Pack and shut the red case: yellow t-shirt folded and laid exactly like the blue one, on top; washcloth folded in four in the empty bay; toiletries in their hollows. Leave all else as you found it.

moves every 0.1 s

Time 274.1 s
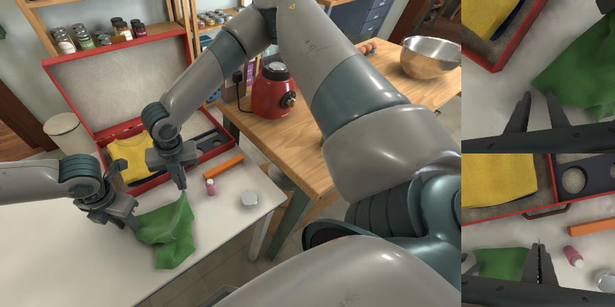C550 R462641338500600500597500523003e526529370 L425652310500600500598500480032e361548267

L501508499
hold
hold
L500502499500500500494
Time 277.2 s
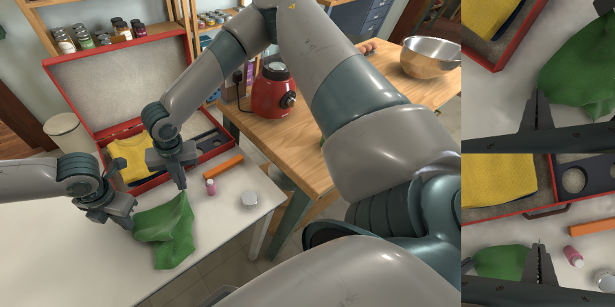C550 R462641338500600500597500523003e526529370 L425650310500600500598500480001e361546267

R500496498 L499491499
R500493496 L497483499
R500491495 L496476499
R500490495 L496474498
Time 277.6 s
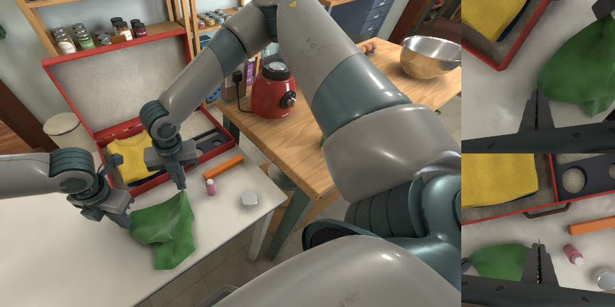C550 R462639338500600500597500523003e526528370 L424645310500600500598500480001e360544266

R500490495 L496473498
R499490496 L496474498e497481493
L497481498
hold
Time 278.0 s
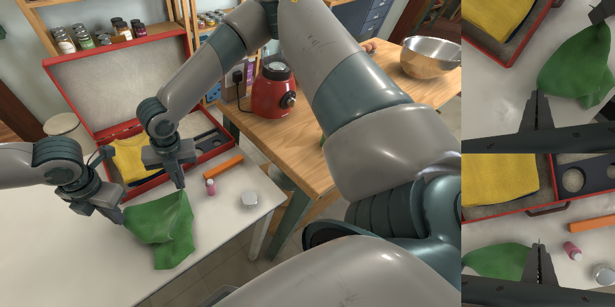C550 R461637337500600500597500523003e526526370 L423638309500600500598500480001e359538263

hold
hold
hold
R502488497500506500500 L500487497500506500500
R503476494500512500500 L499476496500511500500
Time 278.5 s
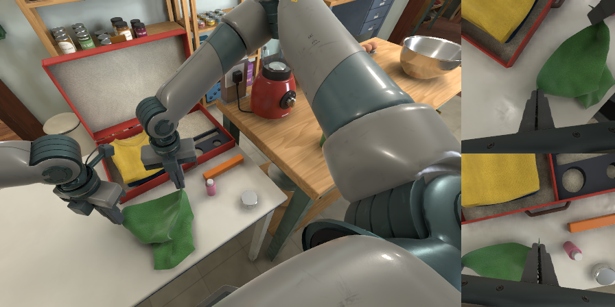C550 R461636336500600500598500522003e527526370 L423637309500600500598500479001e359537263

R503467493500516500500e505477495 L498466495500516500500
R503464493500518500500 L498463494500518500500
R502463494500519500500 L497462495500519500500
R501464495500519500500 L496463496500519501500
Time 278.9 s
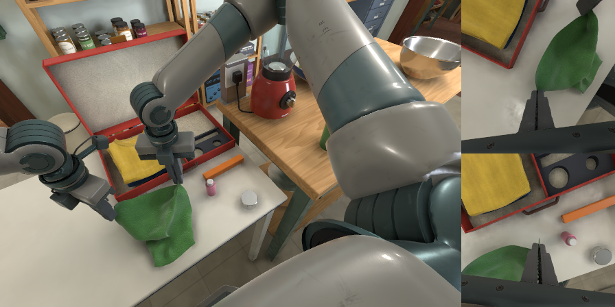C550 R462626335500600500600500504003e529518368 L422626308500600500592500461001e358530259

R500464496500519500500 L497463496500519500500
R500465497500519500500 L497464496500519500500e499478488
R499465497500519500500 L497464495500519500500
R499465497500518500500 L497464496500518500500
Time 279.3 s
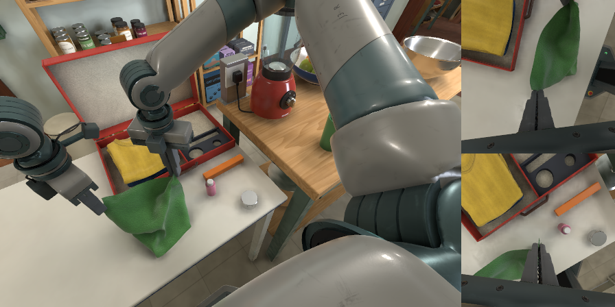C550 R462615334500600500599500483003e531511366 L421615307500600500582500443001e357523255

R498465498500513500500 L496465497500513500500
R497465500500508500500e504480492 L495465498
R496466501 L494466500
R495466503 L493466502
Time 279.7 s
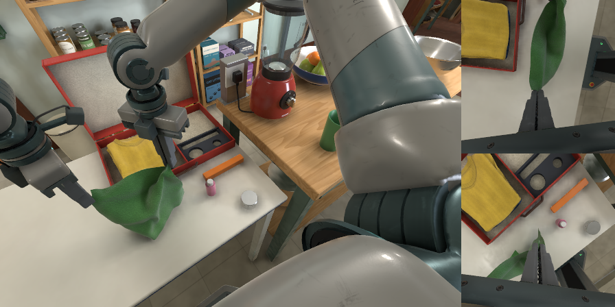C550 R461605334500600500596500472003e533504364 L419605306501600501575500434001e357517251

R493467505 L492467504
R491467507 L490467506
R491468508 L489467507
R491469508 L489469507
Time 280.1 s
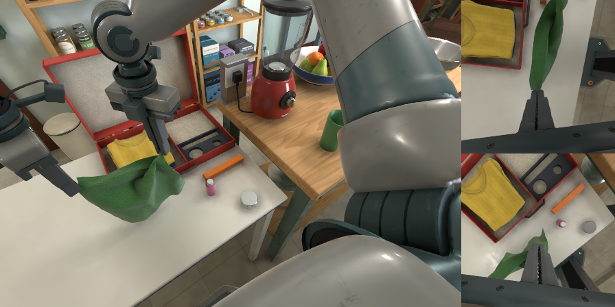C550 R458595336500600500596500471003e535500362 L416595308501600500575500434001e357513248

R493477505 L493478505e503490497
L497487503
L499494501500501501500
hold
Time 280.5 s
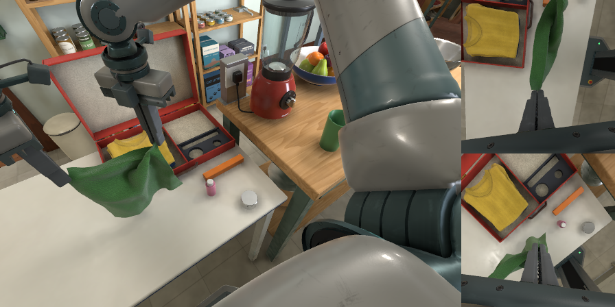C550 R456588338500600500596500471003e535498361 L414588310501600500575500434001e358510247

hold
hold
hold
hold
